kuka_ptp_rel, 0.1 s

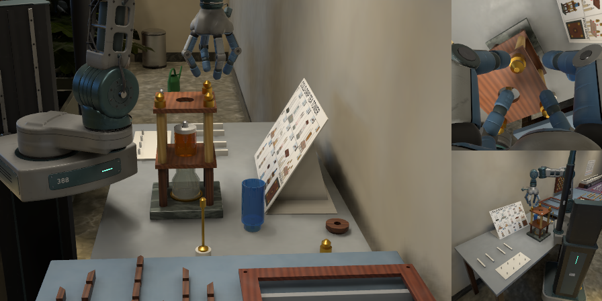R joints -35 -64 2 97 -1 81 117, 140 426 1083, 0 0 -100, 96 -29 0, 62, tips 0 -41 157, 40 0 157, 0 40 157, -40 0 157. Torso joints 583. Base. Camera 1445 -501 1459, -75 56 -35, 60 80 0

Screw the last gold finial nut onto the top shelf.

PTP_REL {A1 1.04, A2 2.10, A3 1.66, A4 -1.63, A5 0.06, A6 -0.03, A7 -3.20}
GRIP(62.1)
